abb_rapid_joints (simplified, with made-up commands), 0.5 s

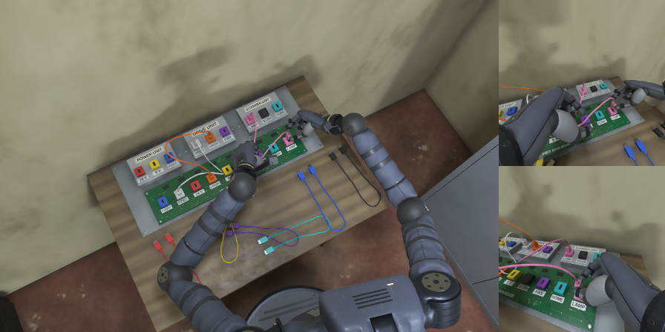R joints 47 23 -32 72 68 -59 18, 672 -94 70, -12 64 -76, 98 20 1, 2, tips 15 35 124, 16 60 125, 7 45 63, -10 43 56, -22 42 51. L joints 52 27 -47 108 35 -78 78, 593 33 154, 10 -54 -83, -98 -19 0, 13, tips 15 -27 125, 15 -67 126, 6 -44 74, -10 -40 66, -22 -39 60. Torso joints 663. Base. Camera 102 250 1489, 33 -12 -94, -28 -96 3
T_ROB_R: MoveAbsJ [46.6,22.9,-31.7,71.7,67.9,-59.5,18.4], v10, fine, tool0;
T_ROB_R: g_MoveTo 2.3;
T_ROB_R: Set_thumb [15.4,35.1,124.0];
T_ROB_R: Set_index [15.8,60.2,124.9];
T_ROB_R: Set_middle [6.6,44.7,62.5];
T_ROB_R: Set_ring [-10.0,43.1,56.1];
T_ROB_R: Set_little [-21.9,41.6,50.6];
T_ROB_L: MoveAbsJ [51.5,26.7,-46.7,107.6,34.9,-77.8,78.4], v10, fine, tool0;
T_ROB_L: g_MoveTo 13.3;
T_ROB_L: Set_thumb [15.3,-27.1,124.6];
T_ROB_L: Set_index [14.9,-66.9,125.6];
T_ROB_L: Set_middle [6.1,-43.7,74.1];
T_ROB_L: Set_ring [-10.1,-40.2,65.9];
T_ROB_L: Set_little [-21.5,-38.7,59.6];
Set_torso [662.8];
Set_base [0.0,0.0,0.0];

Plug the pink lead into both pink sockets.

T_ROB_R: MoveAbsJ [46.1,22.8,-31.7,71.2,68.0,-59.0,17.6], v20, fine, tool0;
T_ROB_R: g_MoveTo 0.0;
T_ROB_R: Set_thumb [20.1,67.5,108.0];
T_ROB_R: Set_index [22.6,26.7,106.6];
T_ROB_R: Set_middle [6.5,44.9,63.3];
T_ROB_R: Set_ring [-10.1,43.3,56.1];
T_ROB_R: Set_little [-21.5,41.6,50.5];
T_ROB_L: g_MoveTo 13.1;
T_ROB_L: Set_thumb [15.2,-27.0,124.8];
T_ROB_L: Set_index [14.6,-66.5,125.5];
T_ROB_L: Set_middle [6.0,-43.9,74.3];
T_ROB_L: Set_ring [-10.1,-40.3,65.7];
T_ROB_L: Set_little [-21.8,-39.5,59.0];
